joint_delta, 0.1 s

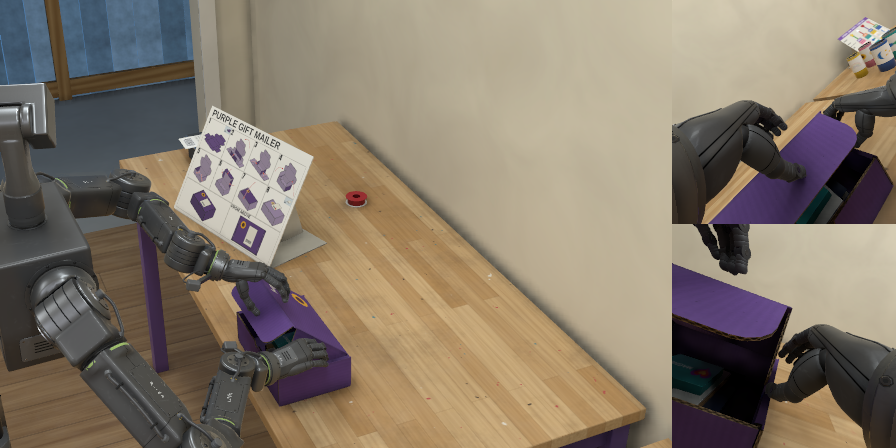R joints 31 52 -67 118 -29 -48 110, 522 -125 883, 56 39 -73, 82 -13 56, 39, tips 13 14 104, 18 65 106, 3 66 105, -10 66 102, -23 67 92. L joints 65 36 -86 125 5 -60 80, 487 -27 969, 38 -33 -86, -79 37 -49, 54, tips 13 -6 105, 17 -73 105, 3 -73 105, -10 -73 102, -24 -75 92. Torso joints 725. Base. Camera -128 -1585 2118, 38 78 -50, 90 -44 0

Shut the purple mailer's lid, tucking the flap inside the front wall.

R495493500489491502504501t500499501m500500500r500499500l500499500 L422510501492329537552501t500501500i500500500m500500500r500500500 B500500500
